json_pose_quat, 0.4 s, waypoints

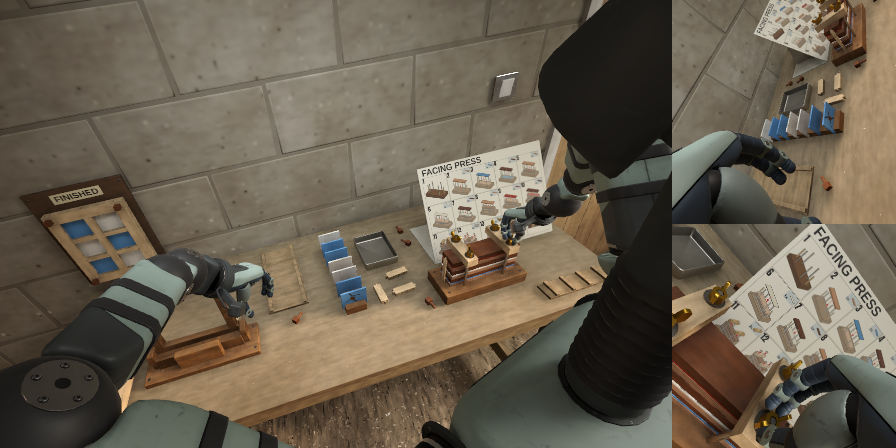R 399 -422 170, 0 0 -100, 93 -36 -1, 14, tips 11 27 105, 20 51 106, 6 55 106, -8 34 55. L 510 211 273, 0 0 -100, -54 84 0, 41, tips 13 -12 105, 20 -66 105, 5 -66 105, -8 -34 55. Base. Camera 31 253 779, 71 -35 -61, -52 -85 -12
{"right": {"position": [0.399, -0.422, 0.170], "rotation": [0.003, -0.825, -0.565, 0.001], "gripper": 0.014, "thumb": [0.011, 0.027, 0.105], "index": [0.020, 0.051, 0.106], "middle": [0.006, 0.055, 0.106], "ring": [-0.008, 0.034, 0.055]}, "left": {"position": [0.510, 0.211, 0.273], "rotation": [0.002, -0.279, 0.960, -0.001], "gripper": 0.041, "thumb": [0.013, -0.012, 0.105], "index": [0.020, -0.066, 0.105], "middle": [0.005, -0.066, 0.105], "ring": [-0.008, -0.034, 0.055]}, "base": [0.000, 0.000, 0.000]}

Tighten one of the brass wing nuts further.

{"right": {"position": [0.400, -0.424, 0.169], "rotation": [0.003, -0.976, -0.217, 0.001], "gripper": 0.011, "thumb": [0.013, 0.027, 0.105], "index": [0.020, 0.052, 0.105], "middle": [0.005, 0.049, 0.105]}, "left": {"position": [0.511, 0.211, 0.273], "rotation": [0.003, -0.279, 0.960, -0.001], "index": [0.020, -0.067, 0.105], "middle": [0.005, -0.067, 0.105]}}
